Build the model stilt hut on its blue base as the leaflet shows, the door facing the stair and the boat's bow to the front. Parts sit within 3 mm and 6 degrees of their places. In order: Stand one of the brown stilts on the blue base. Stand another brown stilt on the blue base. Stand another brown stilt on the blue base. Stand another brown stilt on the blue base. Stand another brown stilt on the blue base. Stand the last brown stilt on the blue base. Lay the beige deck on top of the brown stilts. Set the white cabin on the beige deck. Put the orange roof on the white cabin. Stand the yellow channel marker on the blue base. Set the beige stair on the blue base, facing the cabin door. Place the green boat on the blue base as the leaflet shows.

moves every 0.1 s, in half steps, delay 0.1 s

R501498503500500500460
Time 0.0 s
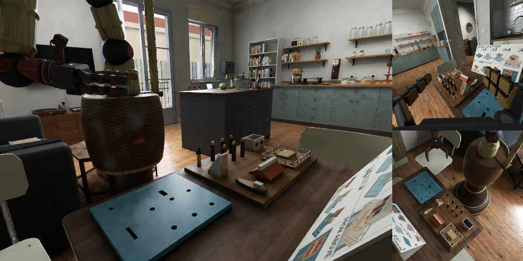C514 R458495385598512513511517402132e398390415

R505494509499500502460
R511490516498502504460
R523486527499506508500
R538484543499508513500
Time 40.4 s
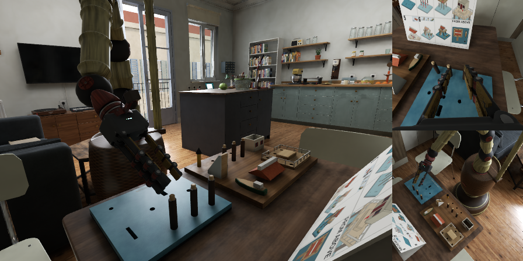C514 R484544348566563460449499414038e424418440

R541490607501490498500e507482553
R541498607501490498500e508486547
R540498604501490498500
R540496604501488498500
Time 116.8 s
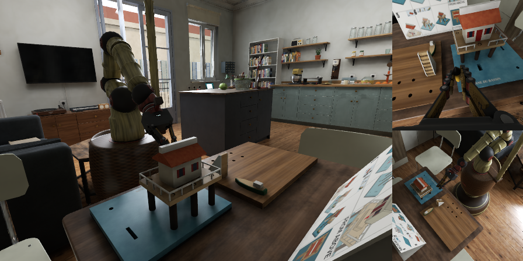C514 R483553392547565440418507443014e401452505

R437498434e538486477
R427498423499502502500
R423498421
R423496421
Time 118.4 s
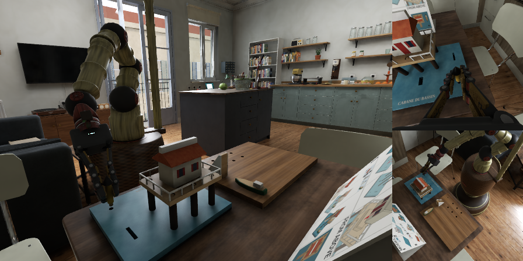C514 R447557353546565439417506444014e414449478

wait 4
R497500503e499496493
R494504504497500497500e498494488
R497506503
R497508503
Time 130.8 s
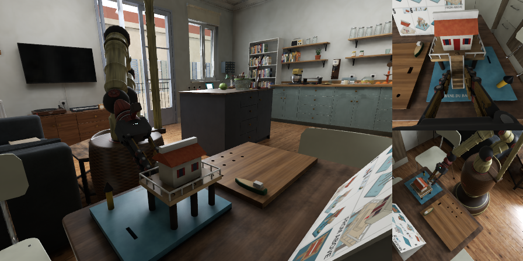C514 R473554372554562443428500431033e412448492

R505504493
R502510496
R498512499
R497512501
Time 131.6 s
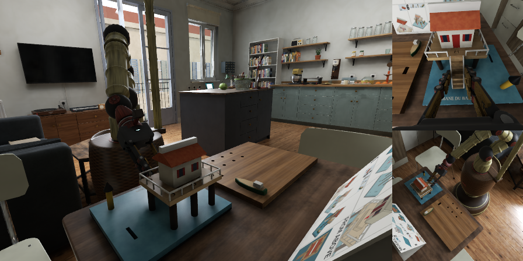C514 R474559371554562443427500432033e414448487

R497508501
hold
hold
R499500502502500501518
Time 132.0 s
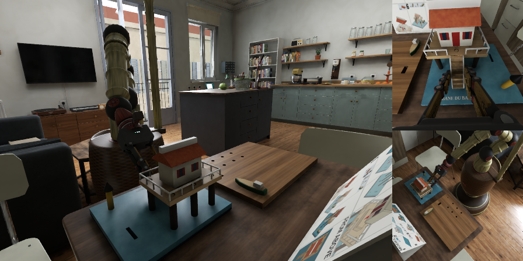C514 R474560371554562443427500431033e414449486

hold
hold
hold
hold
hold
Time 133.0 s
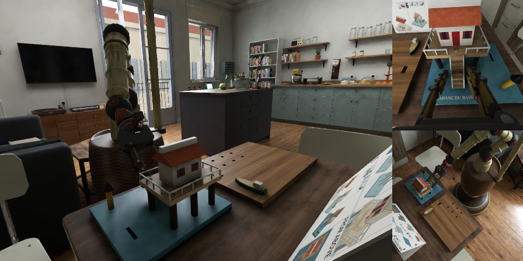C514 R474560371554562443427500431051e414448485

R486474513
R480456522
R483446525497498501500
R494438519493486506500
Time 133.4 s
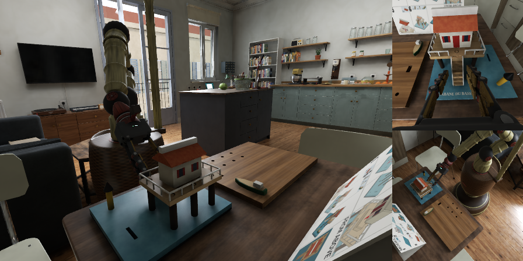C514 R471554374554562443427500432051e413445489

R506438511491472511483
R519434502486458518500
R527432499480450522500
R533430499476444525500
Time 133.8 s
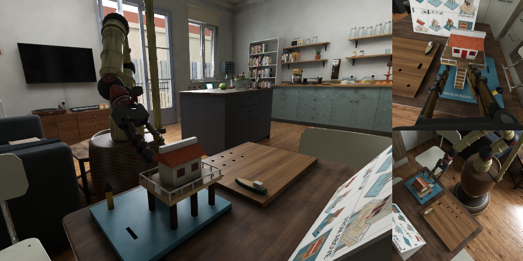C514 R473542376559563449444487418051e412436492

R535432500476442525500
R538438497476440525500
R540448498479440524500
R545456498479442524500
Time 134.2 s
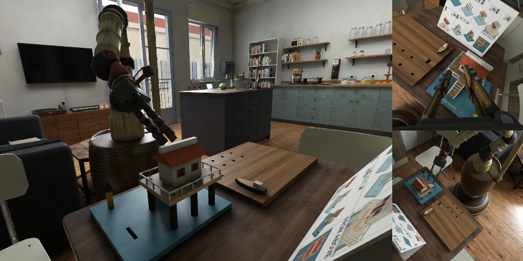C514 R481529376565567464485465407034e413429488

R546460498476442525500
R551466498474442524500
R553472499477442523500
R553480499477442523500
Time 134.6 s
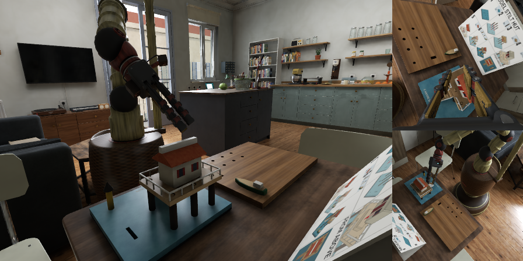C514 R491522375564574480530452417034e416426480

R554484497477442523500
R554488497476442525500
R555494498476444525500
R555498498477444523500
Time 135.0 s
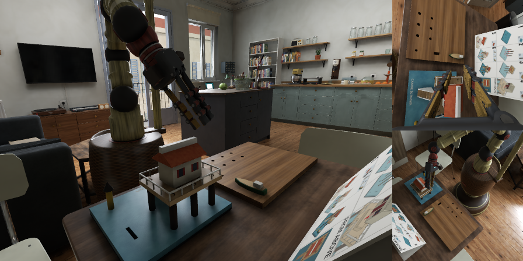C514 R503520374555583492568450446034e422426469

R555500498477442523500
R554504495477442523500
R556510496475442522500
R556518496475444522500
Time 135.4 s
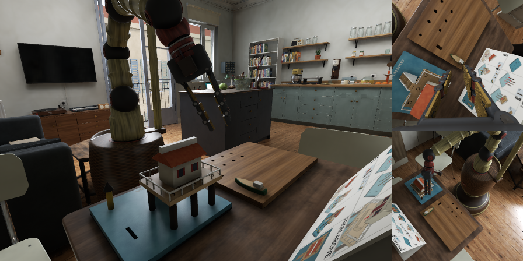C514 R515521373542591498590459487034e430427460

R556522496474444524500
R554530495476444525500
R553536494476442525500
R550546495477444523500
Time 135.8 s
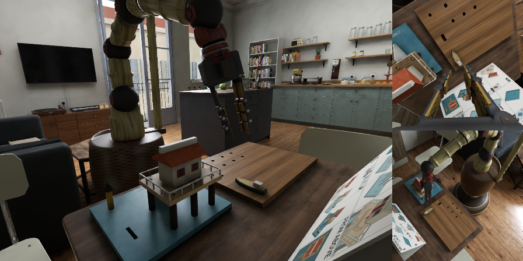C514 R527527372526597496592477531034e442431453

R547550497478448521500
R538548497481456518500
R528546497486466513500
R516546498491480507500
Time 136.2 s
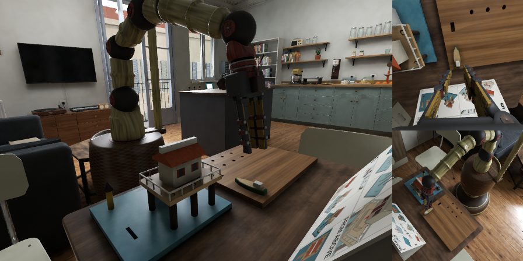C514 R536537371513599489577497564034e454437448

R510546498
R503540497
R502532496
R498516499
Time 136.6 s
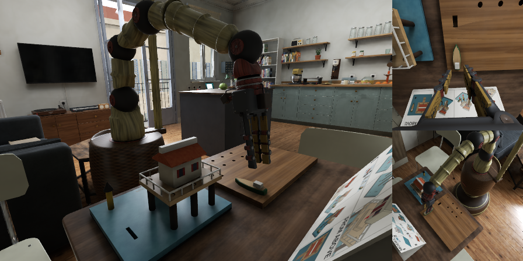C514 R539547370512598487573500568034e458441446

hold
hold
hold
hold
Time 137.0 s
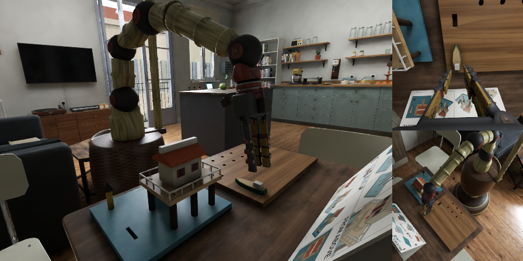C514 R539549370512598487573500568034e459442446

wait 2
R496510498
R495524496
R496540494
R499542493500498500500
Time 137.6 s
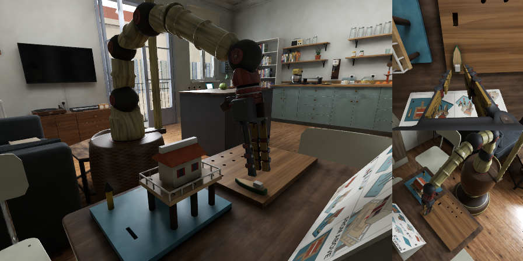C514 R538552370512598487573500568034e459443445

R500536496
R501524498500500500475
R500512500
hold
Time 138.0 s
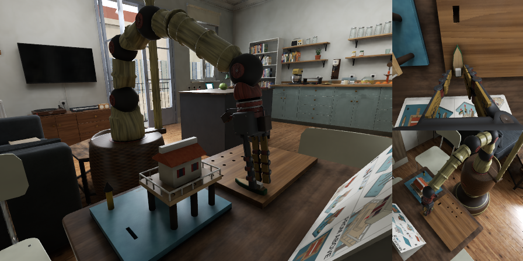C514 R539560369511599488573500568034e461446443

hold
hold
hold
hold
hold
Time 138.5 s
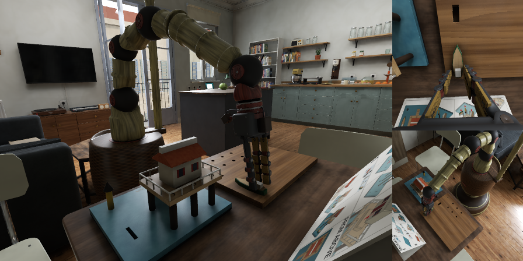C514 R539560369512599487573500568034e462447442

hold
hold
hold
R497484501
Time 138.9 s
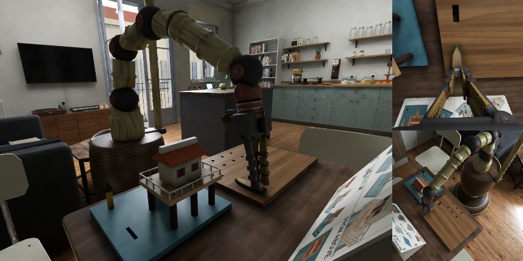C514 R539560369511599487573500568015e462447442

R497470501
R496452498
R494442498
R493422497
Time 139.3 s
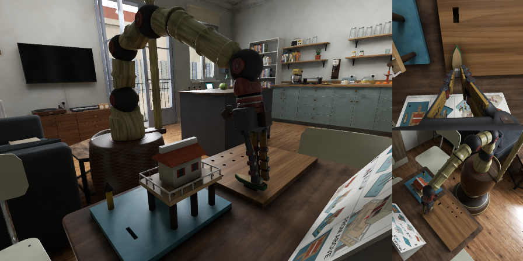C514 R539556369512598487573500568015e461445443

R489406495
R486390492
R483388493
R481388489
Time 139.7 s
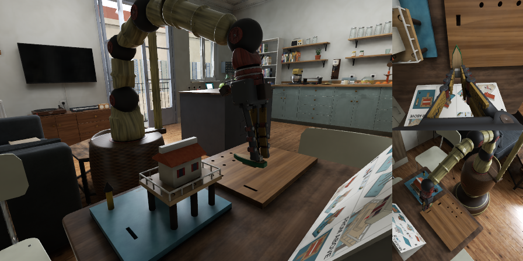C514 R537538368512598487573500568015e457438446

R475390487
R458398477
R442410468
R423432456
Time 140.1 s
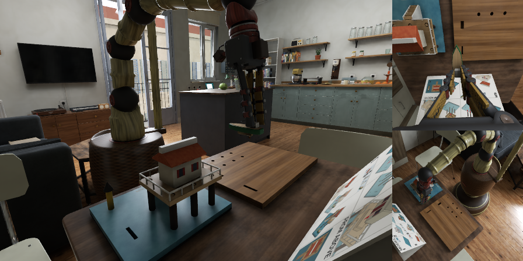C514 R532516365512598487573500568015e451431448

R413454449
R404476445
R402488444
R400496444
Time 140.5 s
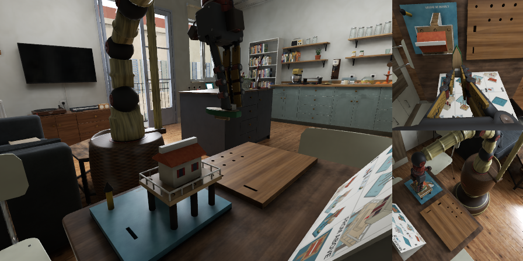C514 R515506355512598488573500568015e444428447

R400498444
R402500444
R401506446
R407524449
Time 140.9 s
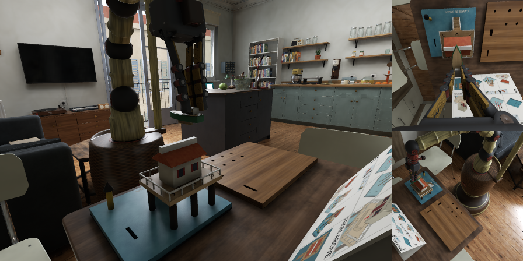C514 R495506343512599488573499568015e437427444

R414544452
R430570461
R445588472
R463602484
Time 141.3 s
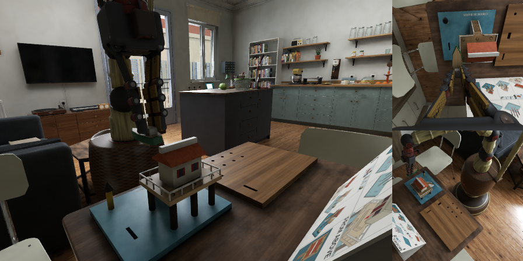C514 R478515333512599488573499568015e432429438

R476604490
R485606494
R489604495498498499500
R490588498
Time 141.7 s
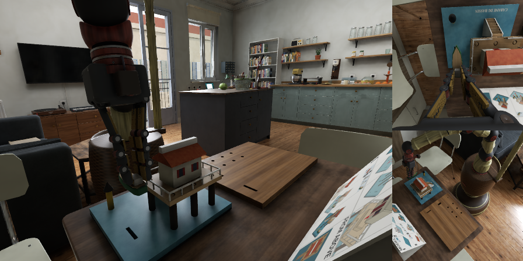C514 R472537329512599488573500568015e432435432

R491568500
R495546502
R498530504
R501512503
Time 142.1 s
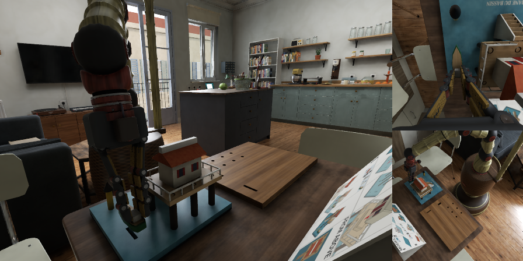C514 R470552329512598488573500569015e432440428

R501502503
hold
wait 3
R501496503
hold
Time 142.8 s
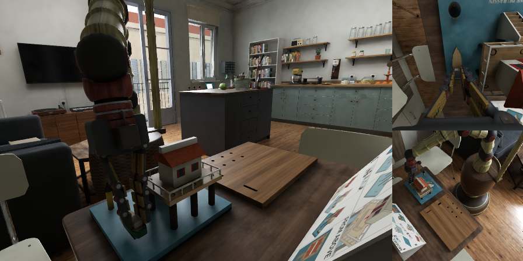C514 R470555329512598487573500569015e433441428

hold
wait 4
R497500503500502500500
R491502505
R491506505
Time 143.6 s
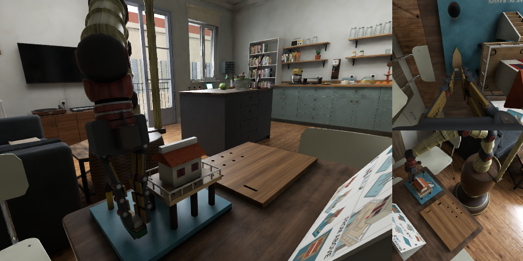C514 R470555329512598487573500568015e433441428

R497508503
R499510502
R501510503
R499508502
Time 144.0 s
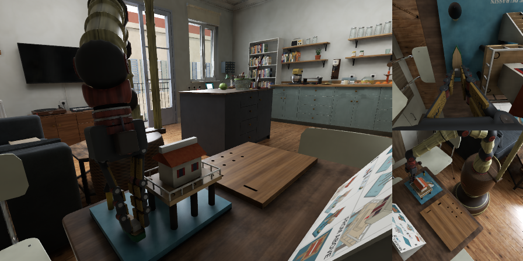C514 R469557329512598487573500568015e433442427

R498508504
R499508502
R498506504
R499502502
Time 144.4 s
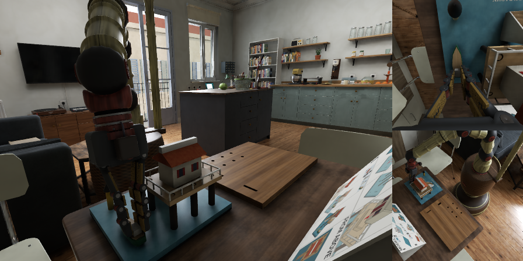C514 R469560329512598487573500568015e433442427

hold
hold
R498496504500500500516
hold
hold
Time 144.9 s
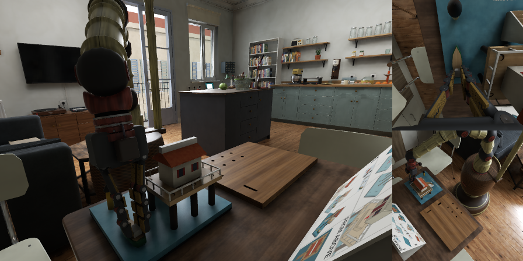C514 R469560329512598487573500568015e433443427

hold
hold
R502496501
hold
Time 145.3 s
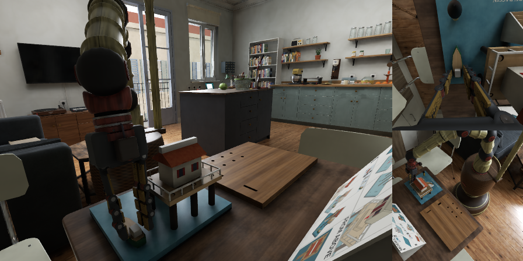C514 R469560329512598487573500568031e433443427

hold
hold
R498484504
R496470505
R492450509
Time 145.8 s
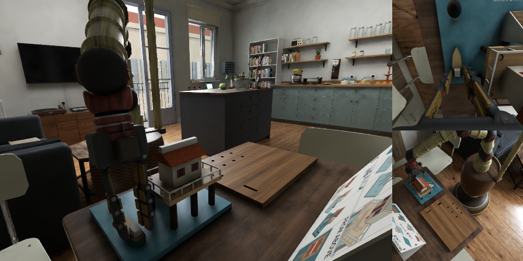C514 R469559329512598488573500568031e433442427

R487440514
R482428521e488476532
R477428529e484476537
R469426537
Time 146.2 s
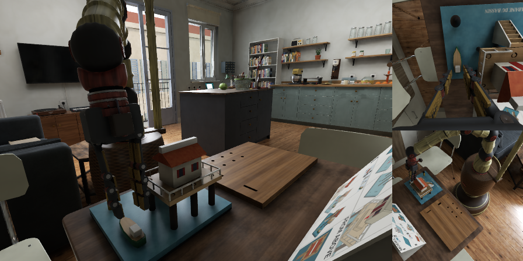C514 R467548332512598487573500568031e430437433

R465426540
R463428541
R465434540
R474448530
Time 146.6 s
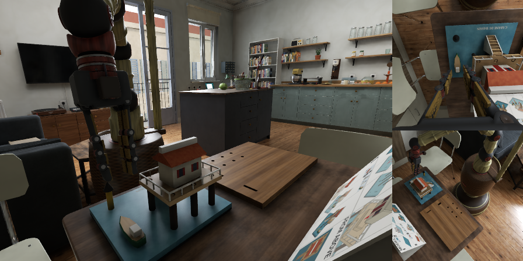C514 R460534339512598487573500568031e426430444

R483464519
R492484509
hold
hold
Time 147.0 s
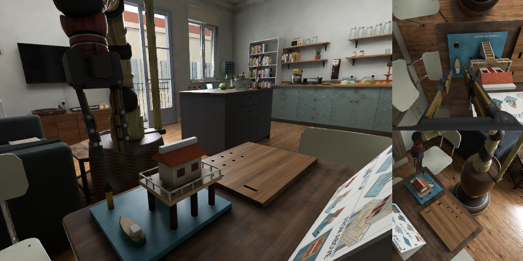C514 R456526344512598487573500568031e423426449

hold
hold
hold
hold
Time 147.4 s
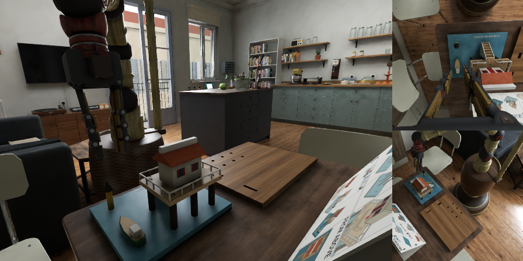C514 R456526344512598487573500568031e423426449

hold
hold
hold
hold
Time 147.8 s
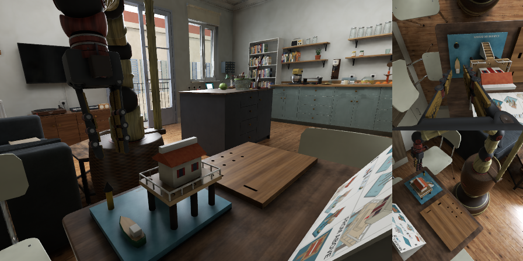C514 R456526344512598487573500568031e423426449

hold
hold
hold
hold
hold
R499496502
done
